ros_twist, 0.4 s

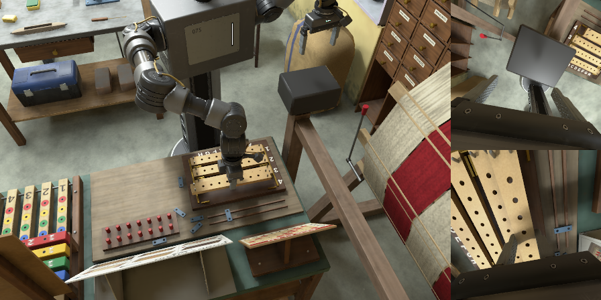R 588 -142 85, -1 -3 -100, 98 -19 0, 36. L 409 264 395, 0 0 -100, -2 -100 0, 110. Base. Camera 1230 -436 1129, -58 25 -78, 42 91 -2

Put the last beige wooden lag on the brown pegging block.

right_twist: {linear: {x: 0.031, y: 0.035, z: -0.028}, angular: {x: 0.00, y: 0.00, z: 0.00}}
right_gripper: {position: 0.027}
left_twist: {linear: {x: 0.000, y: 0.000, z: 0.000}, angular: {x: 0.00, y: 0.00, z: 0.00}}
left_gripper: {position: 0.110}
cmd_vel: {linear: {x: 0.000, y: 0.000}, angular: {z: 0.000}}
